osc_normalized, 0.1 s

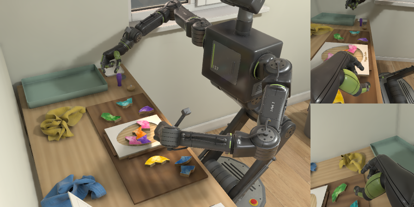R 440 -395 170, 44 65 -61, 83 -56 0, 23, tips 15 20 124, 15 74 126, 6 43 74, -10 40 66, -21 39 60. L 397 71 89, -63 -12 -77, -19 98 0, 21, tips 15 -22 124, 15 -72 125, 6 -44 75, -10 -40 66, -21 -40 59. Base. Camera 1010 867 953, -45 -68 -58, -84 55 0

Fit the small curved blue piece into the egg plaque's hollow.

[0.000, 0.000, 0.000, 0.000, 0.000, 0.000, 0.51, 0.000, 0.000, 0.000, 0.000, 0.000, 0.000, 0.000, 0.000, 0.000, 0.000, 0.000, 0.000, 0.000, 0.000, 0.000, 0.017, 0.123, -0.063, 0.007, 0.002, 0.031, 0.57, 0.000, 0.000, 0.000, 0.000, 0.000, 0.000, 0.000, 0.000, 0.000, 0.000, 0.000, 0.000, 0.000, 0.000, 0.000, 0.000, 0.000, 0.000]
